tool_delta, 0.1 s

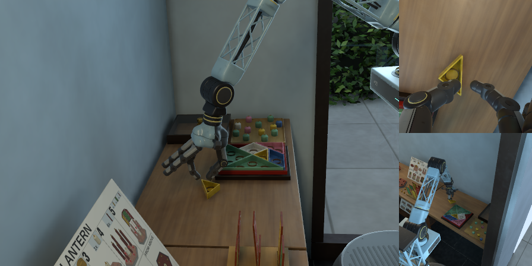R -31 683 1352, -21 98 -3, -96 -21 -17, 16, tips 0 -21 176, 30 125 157, 0 19 178, -30 123 158. Base. Camera 1551, -2 37 93, 100 6 0

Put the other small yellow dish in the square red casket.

R499498506500500500500t500500501i500500501m500500500r500502499 B500500500
